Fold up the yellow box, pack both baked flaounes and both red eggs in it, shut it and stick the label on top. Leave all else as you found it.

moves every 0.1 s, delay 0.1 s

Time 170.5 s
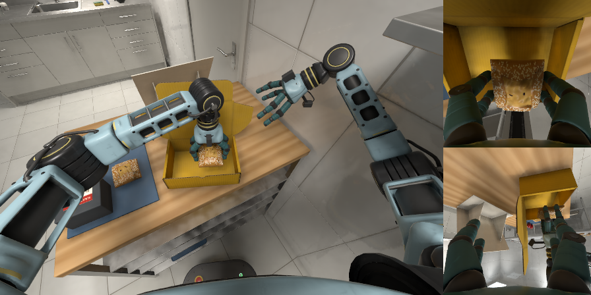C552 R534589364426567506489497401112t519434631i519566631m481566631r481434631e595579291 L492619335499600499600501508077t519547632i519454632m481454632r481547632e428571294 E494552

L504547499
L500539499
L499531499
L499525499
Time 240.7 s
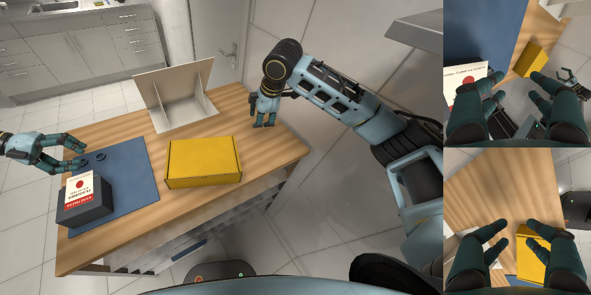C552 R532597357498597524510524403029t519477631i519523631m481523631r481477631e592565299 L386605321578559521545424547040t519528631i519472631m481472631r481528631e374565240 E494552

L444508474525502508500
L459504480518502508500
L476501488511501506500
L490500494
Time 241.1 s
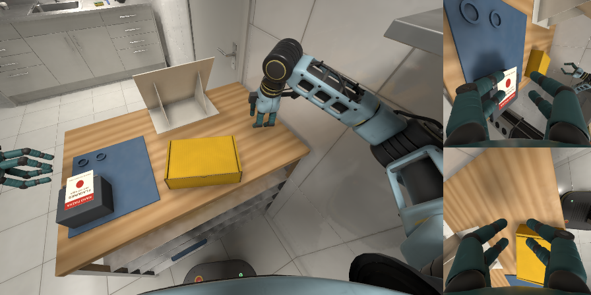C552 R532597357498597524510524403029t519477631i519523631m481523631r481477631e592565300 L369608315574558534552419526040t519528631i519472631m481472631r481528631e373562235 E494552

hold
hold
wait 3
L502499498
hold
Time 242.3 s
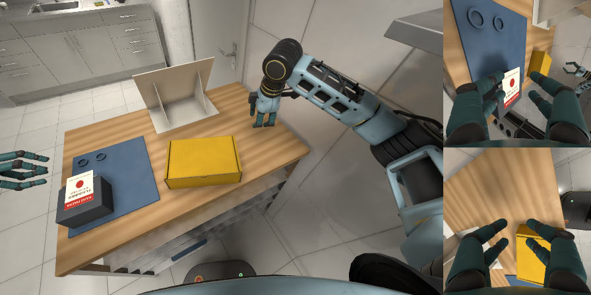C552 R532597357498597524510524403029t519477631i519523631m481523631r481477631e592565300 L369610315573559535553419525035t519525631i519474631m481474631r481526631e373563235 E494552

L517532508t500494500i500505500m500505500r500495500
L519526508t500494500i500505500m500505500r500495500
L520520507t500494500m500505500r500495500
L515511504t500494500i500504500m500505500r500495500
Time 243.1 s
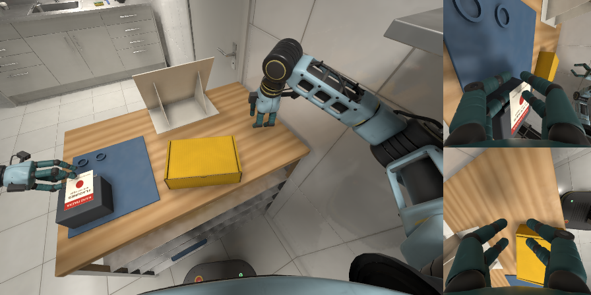C552 R532597357498597524510524403029t519477631i519523631m481523631r481477631e592565299 L377623319574559534553419525010t519510632i519484631m481485631r481515631e374569237 E494552

Lt500495500i500504501m500505500r500495500
Li500504500m500505500r500495500
Li500505500m500505500r500495500
Li500506500m500505500r500495500
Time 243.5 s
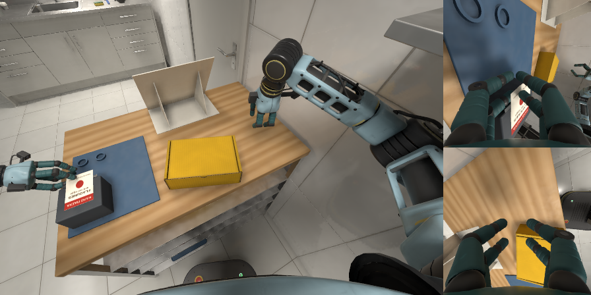C552 R532597357498597524510524403029t519477631i519523631m481523631r481477631e592565299 L377623319573559534553419525000t519505632i519488631m481491631r481509631e374569237 E494552

Li500505500m500505500r500496500
Li500506500m500501500r500500499
Lt500493496i500509495m500509495r500490495
Lt500495498i500505497m500506497r500493497
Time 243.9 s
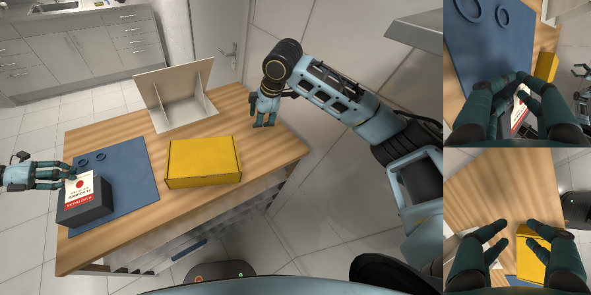C552 R532597357498597524510524403029t519477631i519523631m481523631r481477631e592565299 L377623319574559534553419525000t519506632i519492632m481493632r481508632e375569237 E494552

Lt500495498i500504497
Lm500504498
hold
Lt500497498i500504498
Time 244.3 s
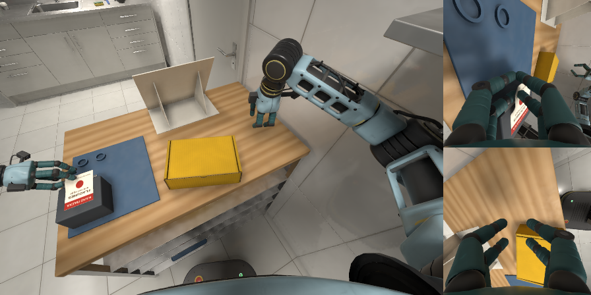C552 R532597357498597524510524403029t519477631i519523631m481523631r481477631e592565299 L377623319574559534553419525000t519504631i519491631m481494631r481508631e374569237 E494552

hold
L501500499
hold
hold
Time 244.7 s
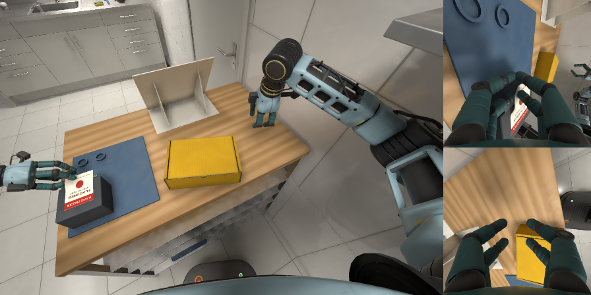C552 R532597357498597524510524403029t519477631i519523631m481523631r481477631e592565300 L377623319574559534553419525000t519504631i519491631m481494631r481507631e374569237 E494552

R500498498 L500491499
R499497496 L500482500t500498499i500504498
R498495494 L499475501
R497495493 L499471502501498501500
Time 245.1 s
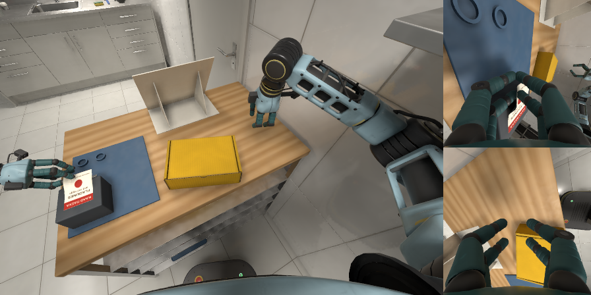C552 R531596356498597524510524403029t519477631i519523631m481523631r481477631e592565300 L376618319573559534553419525000t519504631i519491631m481494631r481507631e374567236 E494552

R497494492 L503465503504488503500
R496493491 L511460506507478505500
R496491490 L523463510509469506500
R495491489 L532472513509464507500
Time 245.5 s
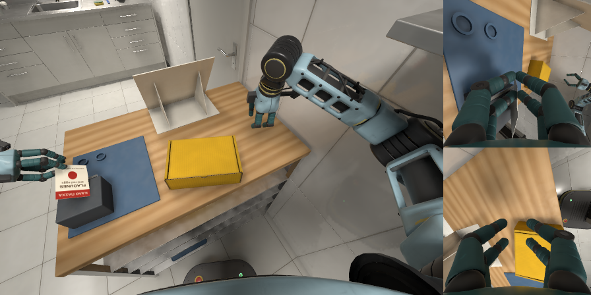C552 R530594354498597524510524403029t519477631i519523631m481523631r481477631e592564300 L379606322562559552552420529000t519504631i519491631m481494631r481507631e373544228 E494552

R495493491 L536483515509460507500
R493494492 L538490516509459507500i500503499
R490494492 L541494517510460507500
R489494492 L544495518510461508500
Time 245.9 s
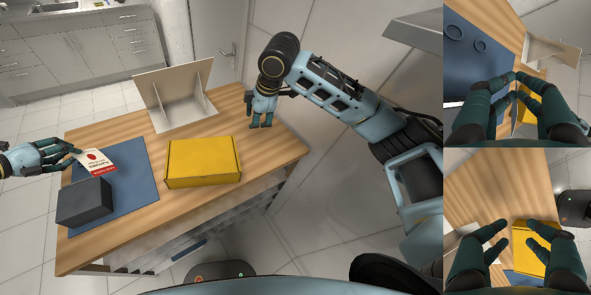C552 R527592351498597524510524403029t519477631i519523631m481523631r481477631e590564301 L389601329531556577543420541000t519504631i519491631m481494631r481507631e375530222 E494552

R487496492 L550494521510463508500
R486498493 L554493524509466507500t500498499m500504498
R484500495 L558492526506475505500r500495497
R482502496 L559492526503485503500e512614548
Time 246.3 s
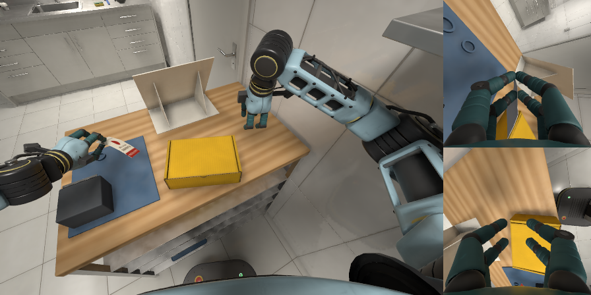C552 R522591349498597524510524403029t519477631i519523631m481523631r481477631e587563303 L407599338488547588530418548000t519504631i519491631m481494631r481507631e371553230 E494552

R481503496 L563493523e526597552
R481503495 L568493516r500495498
R482503496 L571495505
R482503496 L570496494
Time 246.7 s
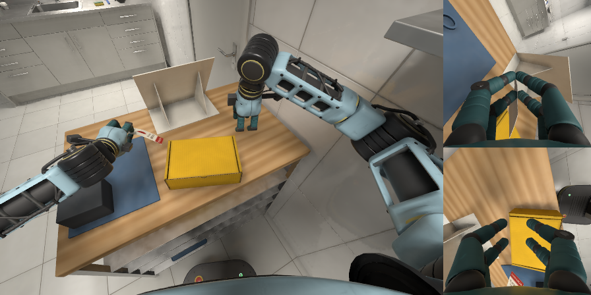C552 R515592348498597524510524403029t519477631i519523631m481523631r481477631e582564304 L429598344483546587528418550000t519504631i519491631m481494631r481507631e382582246 E494552

R481503496 L569499485
R480503496 L568500480
R480503496501499501500 L567500478
R481503497 L567500477
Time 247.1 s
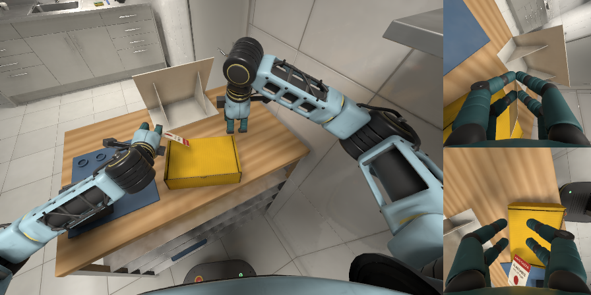C552 R509593347498597524510524403029t519477631i519523631m481523631r481477631e577564306 L449598340483546587528418549000t519504631i519491631m481494631r481507631e392592256 E494552

R481504497 L567501477
R482503497 L563501479
R488502497 L544500485
L523499491
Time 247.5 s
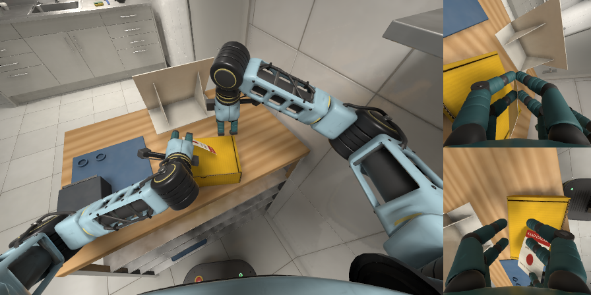C552 R501595346497597524510524404029t519477631i519523631m481523631r481477631e571565307 L473598332482546587528418549000t519504631i519491631m481494631r481507631e413602267 E494552

R498500498
hold
hold
hold
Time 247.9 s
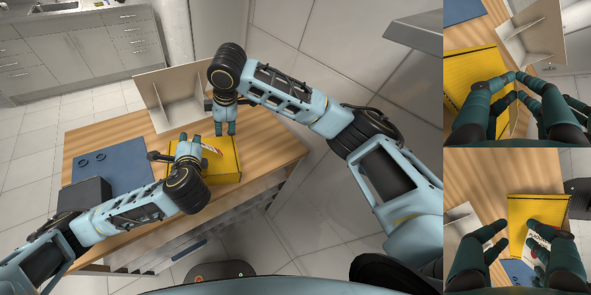C552 R501595346497597524510525404029t519477631i519523631m481523631r481477631e571565307 L475598331483546587528418549000t519504631i519491631m481494631r481507631e415602268 E494552

hold
Lr500495498
L499500500
R500499499
hold
L500500499
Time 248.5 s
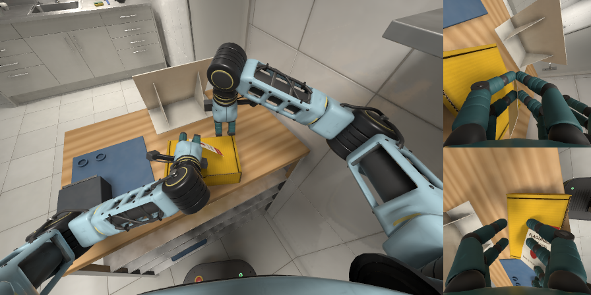C552 R501595346497597524510525404029t519477631i519523631m481523631r481477631e571565307 L474598331483546587528418549000t519504631i519491631m481494631r481507631e415602268 E494552

hold
hold
R494510498 L497511498
R489522497 L494523498
R485531497 L493528498e489506483
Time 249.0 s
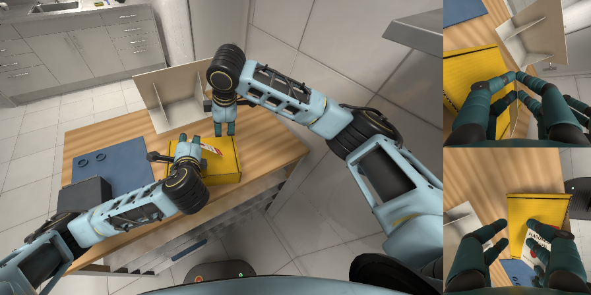C552 R499598346497597525510525404029t519477631i519523631m481523631r481477631e570566307 L473601331483546587528418549000t519504631i519491631m481494631r481507631e413602266 E494552

R484534497 L494526498e491506485
R486535497 L496521499500500501500
R489536497 L498516499500501502500
R492533498 L500511499500501503500
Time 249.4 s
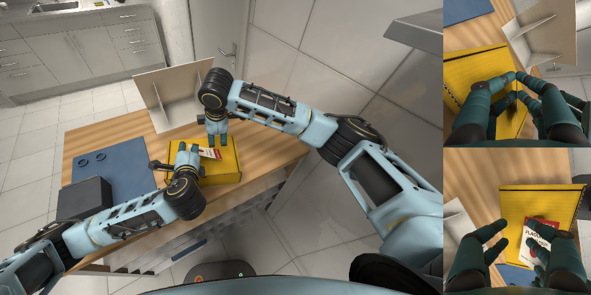C552 R495608346497597524510524404029t519477631i519523631m481523631r481477631e567570307 L472609331483546587529418549000t519504631i519491631m481494631r481507631e411604262 E494552

R494529498 L501508499
R496524498
R497519498
R499512498
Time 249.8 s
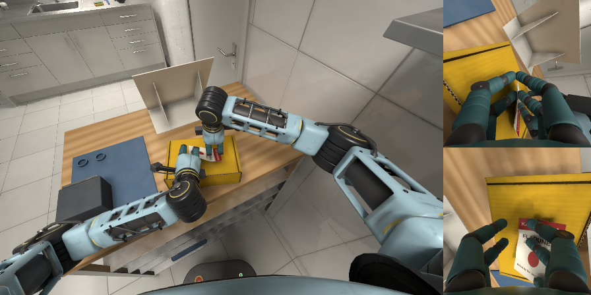C552 R493619345497597524510524404029t519477631i519523631m481523631r481477631e565575305 L472611331482545587531418549000t519504631i519491631m481494631r481507631e411604262 E494552

hold
R500503499
hold
Ri500502501m500503501
